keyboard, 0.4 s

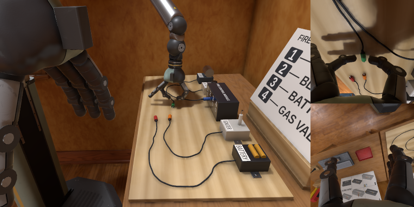R -110 137 188, 0 100 0, 27 0 96, 126, tips 0 -75 145, 23 74 147, 0 74 147, -23 74 147. L 67 424 861, -6 99 -9, 95 2 -33, 26, tips 0 23 129, 23 -103 129, 0 -21 130, -23 -103 129. Base. Camera 452, -2 46 89, 100 3 0

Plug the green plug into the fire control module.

L> a1 f18 s8 e1
